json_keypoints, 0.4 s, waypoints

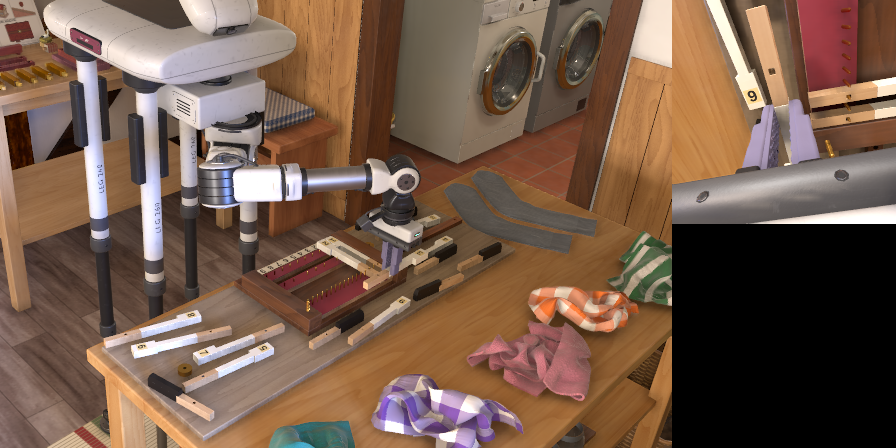R 721 44 99, 0 0 -100, -100 -4 0, 11. Base. Camera 1625 -1131 1043, -58 64 -50, 71 70 7
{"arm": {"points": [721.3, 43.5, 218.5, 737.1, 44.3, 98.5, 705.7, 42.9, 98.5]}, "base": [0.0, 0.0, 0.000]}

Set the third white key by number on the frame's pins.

{"arm": {"points": [681.5, 37.3, 248.7, 692.2, 45.4, 128.6, 669.5, 28.9, 128.8]}, "base": [0.0, 0.1, 0.000]}
